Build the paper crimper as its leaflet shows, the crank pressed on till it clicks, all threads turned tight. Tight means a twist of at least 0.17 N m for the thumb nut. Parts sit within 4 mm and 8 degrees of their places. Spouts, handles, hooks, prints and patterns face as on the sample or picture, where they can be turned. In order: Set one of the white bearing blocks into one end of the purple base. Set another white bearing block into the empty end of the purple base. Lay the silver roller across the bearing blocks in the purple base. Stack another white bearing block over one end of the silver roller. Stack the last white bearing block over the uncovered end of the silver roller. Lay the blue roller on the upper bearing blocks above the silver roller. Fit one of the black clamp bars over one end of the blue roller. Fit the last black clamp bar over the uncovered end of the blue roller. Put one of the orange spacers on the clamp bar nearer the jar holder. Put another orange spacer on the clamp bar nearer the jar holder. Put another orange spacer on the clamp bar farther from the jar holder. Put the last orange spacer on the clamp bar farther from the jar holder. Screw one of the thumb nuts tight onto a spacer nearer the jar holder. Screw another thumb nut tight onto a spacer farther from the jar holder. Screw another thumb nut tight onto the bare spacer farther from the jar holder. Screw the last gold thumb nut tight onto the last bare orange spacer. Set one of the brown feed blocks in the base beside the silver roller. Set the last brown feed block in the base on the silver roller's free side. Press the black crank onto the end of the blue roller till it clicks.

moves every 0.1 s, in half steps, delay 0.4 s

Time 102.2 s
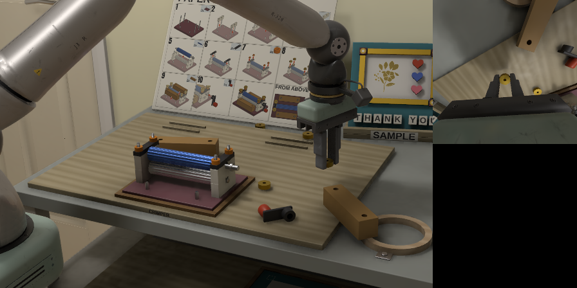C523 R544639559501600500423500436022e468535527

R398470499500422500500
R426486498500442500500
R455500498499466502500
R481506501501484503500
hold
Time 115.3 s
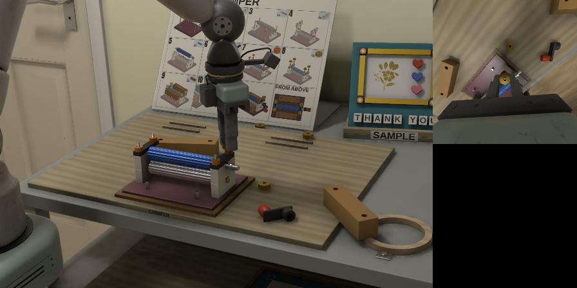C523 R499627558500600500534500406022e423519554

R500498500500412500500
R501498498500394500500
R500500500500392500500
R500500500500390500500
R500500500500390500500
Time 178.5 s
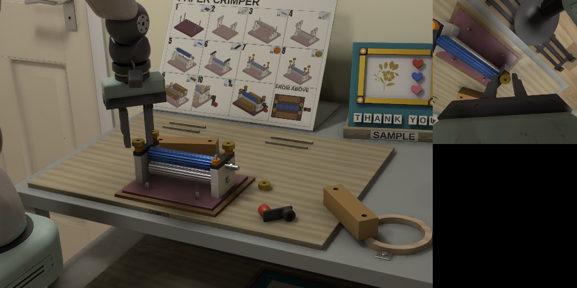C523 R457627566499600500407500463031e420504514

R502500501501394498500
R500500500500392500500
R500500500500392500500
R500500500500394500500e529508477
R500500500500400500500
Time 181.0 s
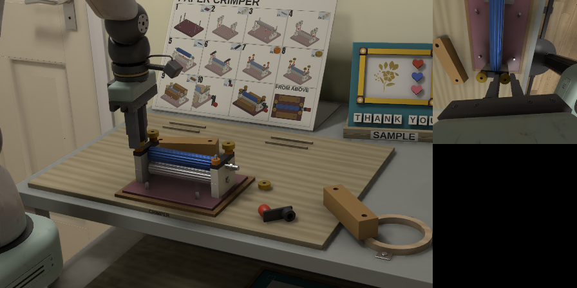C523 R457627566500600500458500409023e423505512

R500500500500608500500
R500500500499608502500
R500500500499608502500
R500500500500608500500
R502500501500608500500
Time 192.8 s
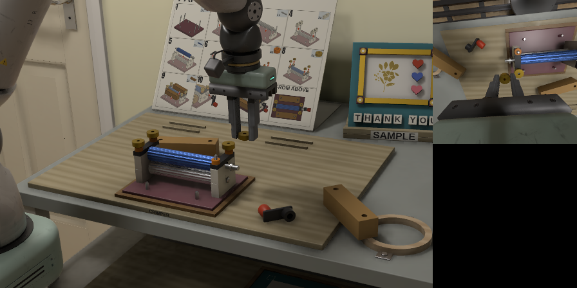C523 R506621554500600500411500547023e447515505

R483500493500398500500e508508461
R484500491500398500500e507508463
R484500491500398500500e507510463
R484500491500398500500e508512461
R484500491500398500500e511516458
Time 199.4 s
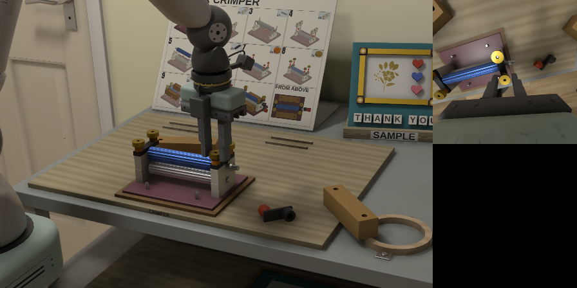C523 R493627547500600500583500444030e431509519

R500500500500392500500
R500500500500392500500
R500500500500390500500e510504478
R501500498500390500500
R501500498500392500500
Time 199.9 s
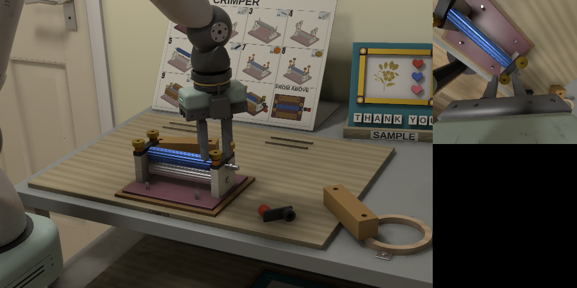C523 R493627547500600500590500543030e433509515

R499500502500390500500
R500500500500390500500
R501500498500390500500
R500500500500392500500e514504475
R500500500500392500500
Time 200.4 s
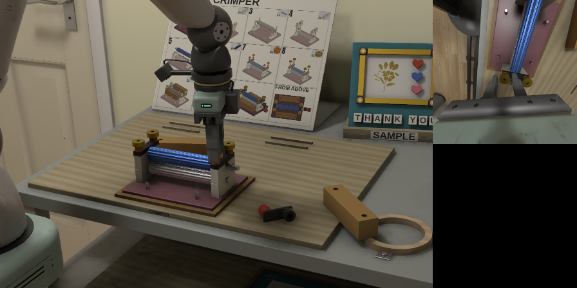C523 R493627547500600500508500600030e436509510

R500500500500390500500
R500500500500390500500
R500500500500392500500e516508470
R500500500500392500500
R500500500500390500500
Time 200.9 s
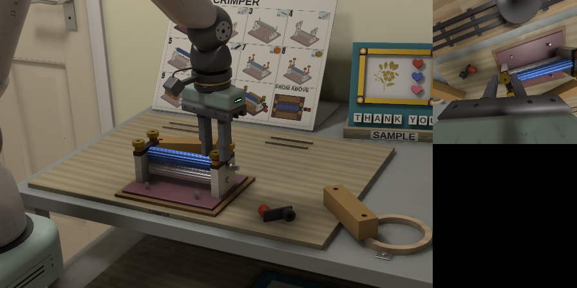C523 R493627547500600500424500566030e439510504

R500500500500390500500
R500500500502392501500e521516461
R500500500502392501500
R501500498500390500500
R500500500501390498500e527526455
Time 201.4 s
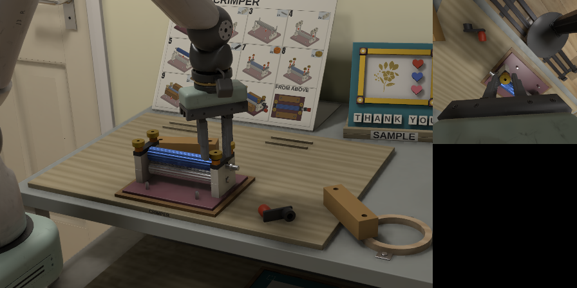C523 R493627547500600500410500457030e443513497

R498500499501390498500
R498500499500392500500
R499500502500392500500
R502500501502398501500
R500500500500438500500
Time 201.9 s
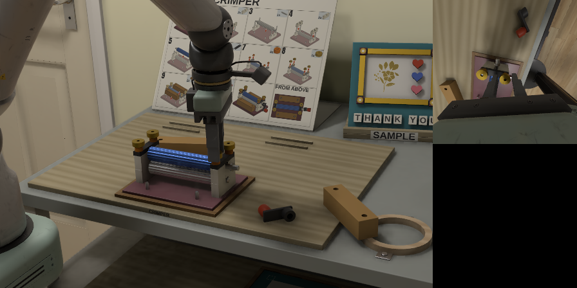C523 R493627547500600500492500400030e449518486

R500502500500478500500
hold
hold
R500500500500502500488
hold
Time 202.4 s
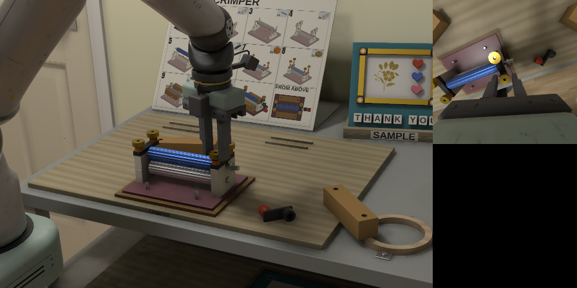C523 R493627547500600500572500431030e456526476

hold
hold
R500500500500508500500
R500500500500546500494
R500500500500588500500e476472530
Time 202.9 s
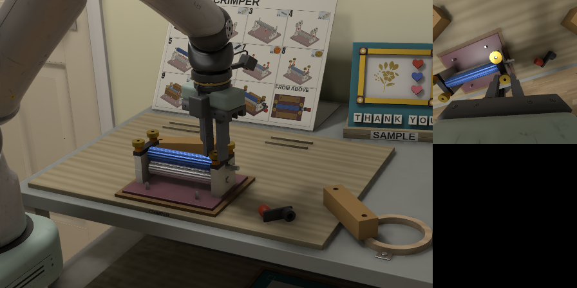C523 R493627547500600500574501432023e457526476

R500500500500606500500
R500500500499610502500
R500500500499610502500
R500500500498608499500
R500500500498608499500
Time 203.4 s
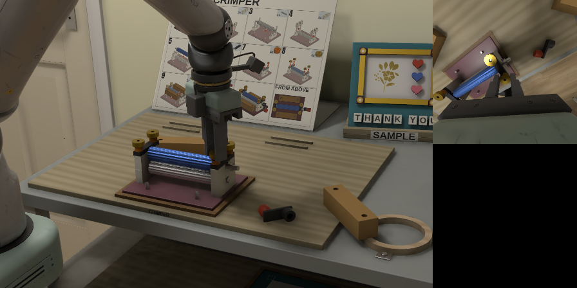C523 R493627547500600500546501411023e454523479

R500500500499610502500
R500500500499610502500e483486534
R500500500497608501500
R500500500497608501500
R500500500499610502500
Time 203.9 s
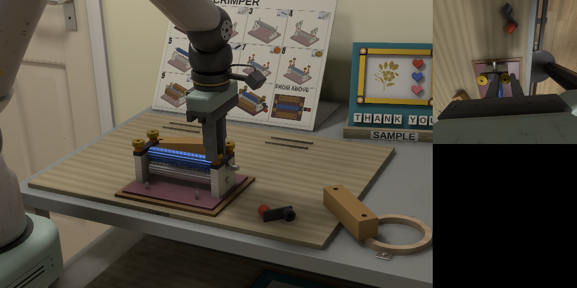C523 R493627547500600501446500416023e445515492

R500500500499610502500
R500500500499610502500e491496520
R502500501499610502500
R502500501500608500500
R502500501500608500500
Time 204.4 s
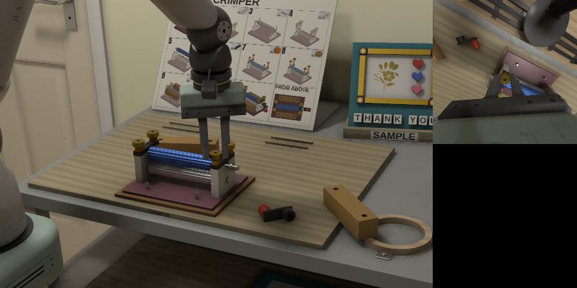C523 R493627547500600500400500504023e440511501

R502500501500610500500
R502500501500610500500
R502500501500608500500
R502500501500610500500e494498511
R502500501500610500500
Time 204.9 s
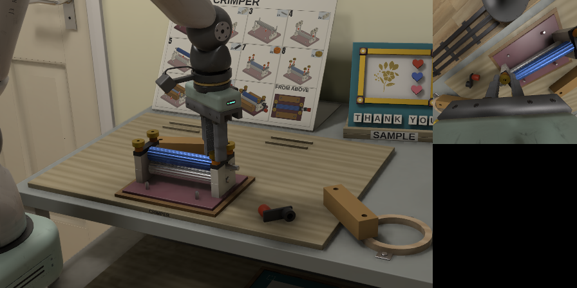C523 R493627547500600500444500583023e437510508

R502500501500610500500
R502500501500608500500
R502500501500608500500
R500500500500610500500
R500500500499610502500
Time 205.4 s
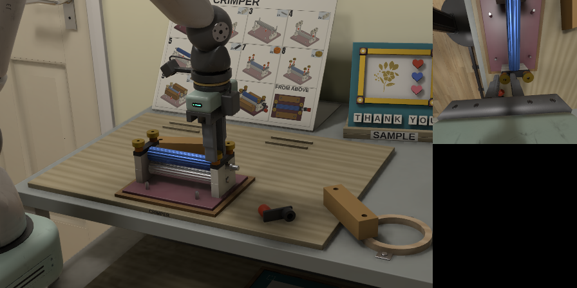C523 R493627547500600500545500589023e435509512

R500500500499610502500e497500510
R500500500499610502500
R500500500500602500500
R500500500500562500500
R500500500500522500500
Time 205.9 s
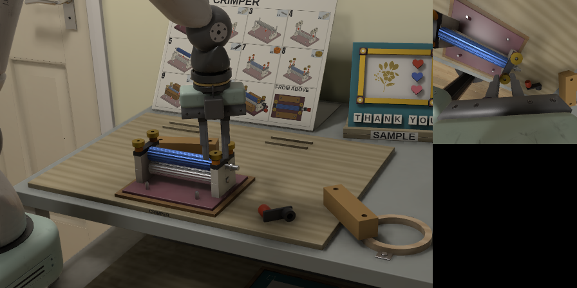C523 R493627547500600500600500496023e432509517

hold
hold
R500500500500500500510
R500500500500500500507
hold
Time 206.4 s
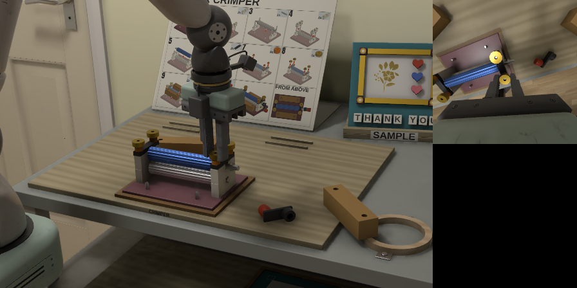C523 R493627547500600500574500433023e431509519

hold
R500500500500492500500
R500500500500452500500
R500500500500412500500
R500500500500394500500
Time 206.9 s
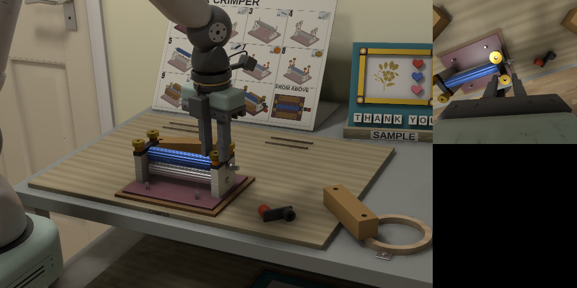C523 R493627547500600500573500432030e431509519

R500500500500390500500e511502481
R500500500500390500500
R501500498500390500500
R500500500500390500500
R500500500502392501500
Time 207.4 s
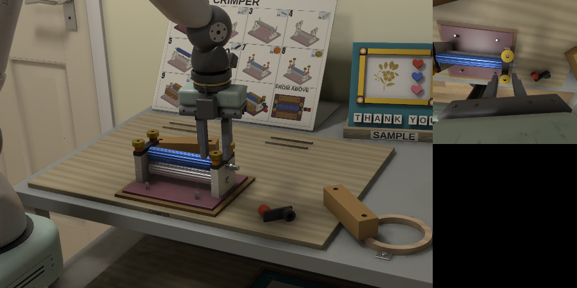C523 R493627547500600500598500481030e432509518

R500500500500392500500
R500500500500390500500e511502481
R500500500500390500500
R501500498500390500500
R499500502500390500500
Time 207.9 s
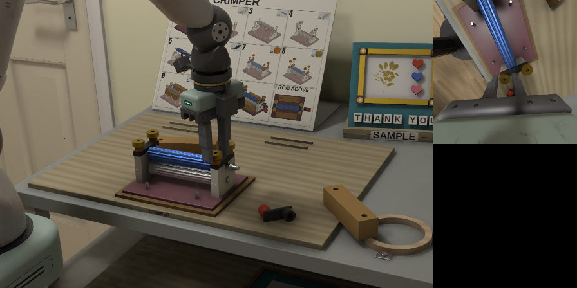C523 R493627547500600500573500569030e434509513

R500500500500390500500e513504477
R500500500500390500500
R500502500500392500500
R500500500500392500500
R500500500500390500500e514508471
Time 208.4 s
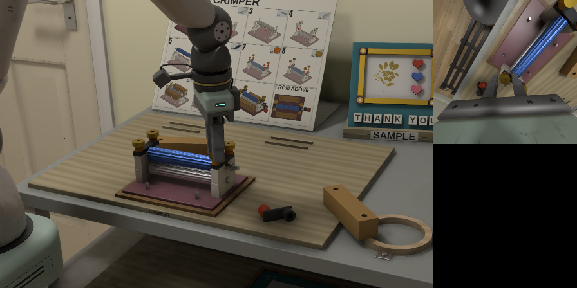C523 R493627547500600500467500594030e437509508

R500500500500390500500
R500500500502390501500
R499500502502392501500
R500500500501392498500
R500500500501390498500e521516461
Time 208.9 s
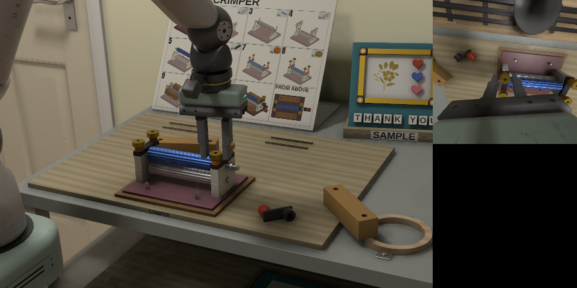C523 R493627547500600500402500519030e440511502

R498500499500390500500
R501502498500392500500
R500500500500390500500
R500500500500390500500
R500500500500392500500e533534452
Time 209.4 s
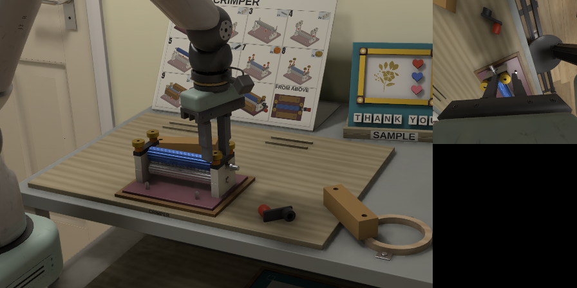C523 R493627547500600500435500424030e445514493

R500500500502392501500
R500502500502398501500
R500500500500438500500
R500500500500478500500
hold
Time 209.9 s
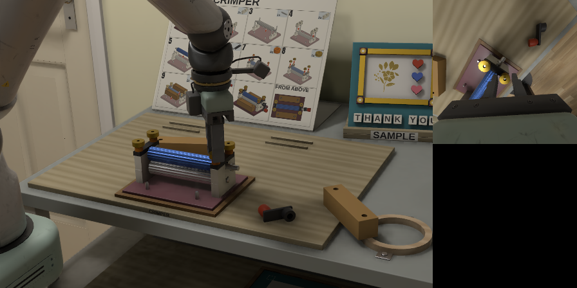C523 R493627547500600500533500406030e453522481

hold
R499500502500502500488
hold
hold
hold
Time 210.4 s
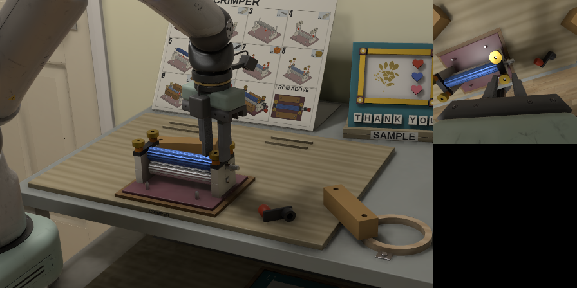C523 R493627547499600500574501433030e457527475

R500500500500508500494
R500500500500544500500
R500500500500584500500
R500500500500604500500
R500500500498606499500
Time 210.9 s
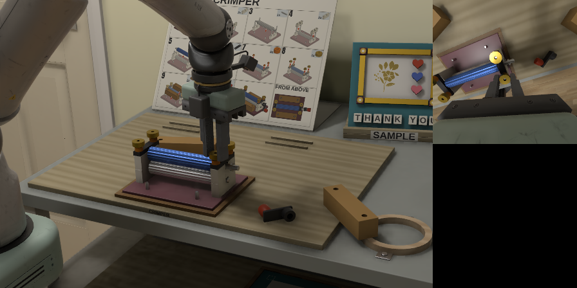C523 R493627547499600500573501432023e457527476

R500500500497606501500
R500500500499606502500
R500500500498606499500e477480538
R500500500497606501500
R500500500499606502500
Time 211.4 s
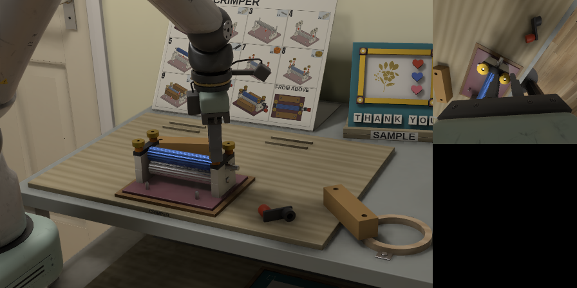C523 R493627547500600501509501400023e450519484

R500500500499606502500
R500500500499606502500
R500500500499606502500
R500500500499606502500
R500500500499606502500e490496522
